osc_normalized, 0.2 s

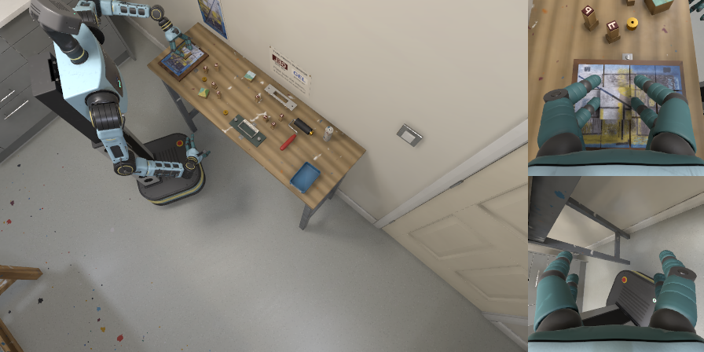R 301 -174 692, 33 77 -54, 36 -63 -69, 112, tips 19 -66 131, 19 66 131, -19 66 131, -19 -66 131. L 412 290 887, 29 -56 -78, -89 -46 0, 43, tips 19 31 131, 19 -28 130, -19 -30 132, -19 29 132. Base. Camera 468 -1014 2324, 6 32 -95, 94 -34 -5

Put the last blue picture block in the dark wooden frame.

[0.000, 0.000, 0.000, 0.000, 0.000, 0.000, -1.00, 0.000, 0.000, 0.000, 0.000, 0.000, 0.000, 0.000, 0.000, 0.000, 0.000, 0.000, 0.000, 0.001, 0.001, -0.030, 0.000, 0.000, 0.000, 0.24, 0.000, 0.000, 0.000, 0.000, 0.000, 0.000, 0.000, 0.000, 0.000, 0.000, 0.000, 0.000, 0.000, 0.000, 0.000]
